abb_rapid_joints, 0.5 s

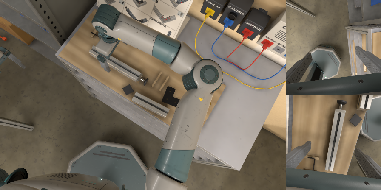R joints 92 18 -78 93 -88 103 7, 602 -28 986, 0 -1 -100, -93 36 0, 128. L joints 90 64 -62 131 -71 111 -45, 422 332 1040, 0 0 -100, 91 -42 0, 128. Torso joints 638. Base. Camera 240 -182 1867, 24 2 -97, 15 -99 1
T_ROB_R: MoveAbsJ [92.1,17.6,-78.4,93.4,-87.6,102.5,7.1], vmax, fine, tool0;
T_ROB_R: g_MoveTo 128.0;
T_ROB_L: MoveAbsJ [90.1,63.9,-61.7,130.6,-70.7,111.2,-44.8], vmax, fine, tool0;
T_ROB_L: g_MoveTo 128.0;
Set_torso [638.2];
Set_base [0.0,0.0,0.0];

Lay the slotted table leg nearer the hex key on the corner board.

T_ROB_R: MoveAbsJ [90.5,17.0,-77.4,93.4,-88.9,102.8,9.2], vmax, fine, tool0;
T_ROB_L: MoveAbsJ [89.5,64.1,-61.8,130.9,-71.2,110.8,-44.9], vmax, fine, tool0;
Set_torso [642.8];
Set_base [-0.2,0.2,0.0];
